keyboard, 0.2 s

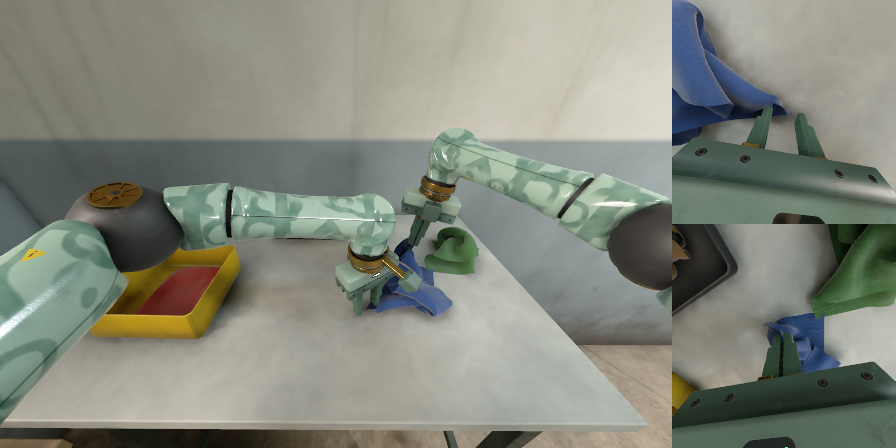R 189 317 443, -16 99 1, 95 16 -25, 2. L 63 384 309, 5 100 4, -86 7 -50, 33. Base. Head 0 32. Camera 1243, 0 52 85, 100 0 0

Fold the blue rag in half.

L> f2
